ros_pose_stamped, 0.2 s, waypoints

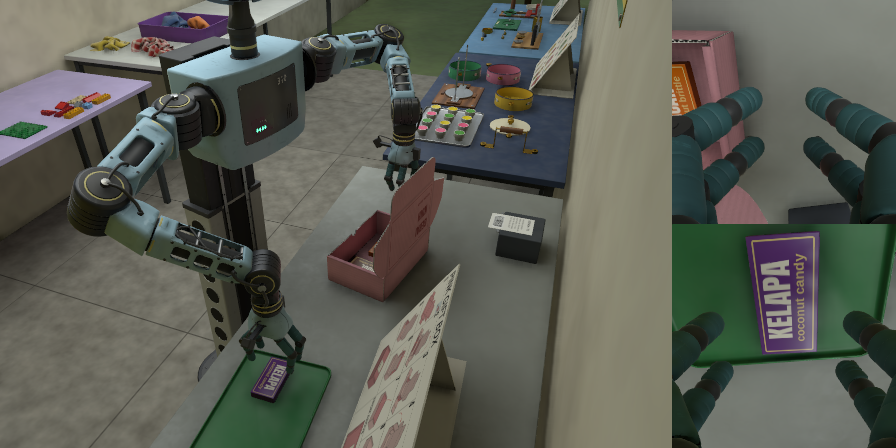R 384 -346 70, 0 0 -100, -98 -22 0, 72, tips 19 -44 131, 19 44 131, -19 44 131, -19 -44 131. L 317 289 146, 0 0 -100, -3 100 0, 26, tips 19 21 132, 19 -21 131, -19 -21 131, -19 22 131. Base. Camera 952 -877 919, -49 66 -57, 81 58 -3
right_pose: {position: {x: 0.3843, y: -0.3458, z: 0.0701}, orientation: {x: -0.780, y: 0.626, z: 0.000, w: 0.002}}
right_gripper: {position: 0.0722}
right_thumb: {thumb_x: 0.0186, thumb_y: -0.0443, thumb_z: 0.1313}
right_index: {index_x: 0.0186, index_y: 0.0441, index_z: 0.1309}
right_middle: {middle_x: -0.0186, middle_y: 0.0440, middle_z: 0.1312}
right_ring: {ring_x: -0.0186, ring_y: -0.0438, ring_z: 0.1313}
left_pose: {position: {x: 0.3174, y: 0.2885, z: 0.1456}, orientation: {x: 0.017, y: -1.000, z: 0.000, w: 0.001}}
left_gripper: {position: 0.0257}
left_thumb: {thumb_x: 0.0186, thumb_y: 0.0208, thumb_z: 0.1315}
left_index: {index_x: 0.0186, index_y: -0.0211, index_z: 0.1313}
left_middle: {middle_x: -0.0186, middle_y: -0.0214, middle_z: 0.1311}
left_ring: {ring_x: -0.0186, ring_y: 0.0216, ring_z: 0.1312}
base: {forward: 0.0000, left: 0.0000, turn_left: 0.000}

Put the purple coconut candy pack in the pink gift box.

right_pose: {position: {x: 0.3860, y: -0.3574, z: 0.0648}, orientation: {x: -0.796, y: 0.606, z: -0.004, w: 0.001}}
right_gripper: {position: 0.0729}
right_thumb: {thumb_x: 0.0186, thumb_y: -0.0447, thumb_z: 0.1313}
right_index: {index_x: 0.0186, index_y: 0.0447, index_z: 0.1309}
right_middle: {middle_x: -0.0186, middle_y: 0.0436, middle_z: 0.1312}
right_ring: {ring_x: -0.0186, ring_y: -0.0433, ring_z: 0.1313}
left_gripper: {position: 0.0263}
left_thumb: {thumb_x: 0.0186, thumb_y: 0.0214, thumb_z: 0.1307}
left_index: {index_x: 0.0186, index_y: -0.0214, index_z: 0.1310}
left_middle: {middle_x: -0.0186, middle_y: -0.0216, middle_z: 0.1309}
left_ring: {ring_x: -0.0186, ring_y: 0.0218, ring_z: 0.1309}
base: {forward: -0.0001, left: 0.0002, turn_left: 0.000}
